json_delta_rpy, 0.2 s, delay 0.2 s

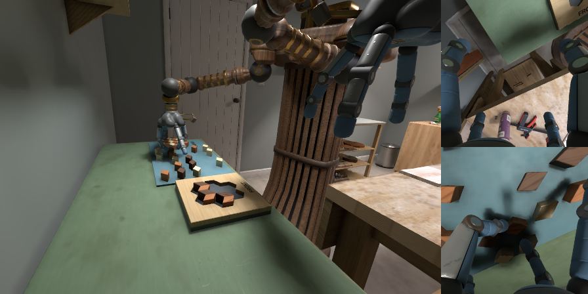R 637 -261 70, 0 0 -100, 100 -2 0, 38, tips 0 -29 179, 145 0 159, 0 29 179, -146 0 158. L 633 527 335, 0 0 -100, 0 -100 0, 195, tips 0 110 179, 110 0 179, 0 -110 179, -110 0 179. Base. Camera 1018 635 377, -58 -76 -30, -80 59 4

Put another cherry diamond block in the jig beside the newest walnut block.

{"right": {"position": {"x": -0.1, "y": 1.0, "z": -9.0}, "rotation": {"roll": 0.1, "pitch": 0.1, "yaw": 0.5}}}
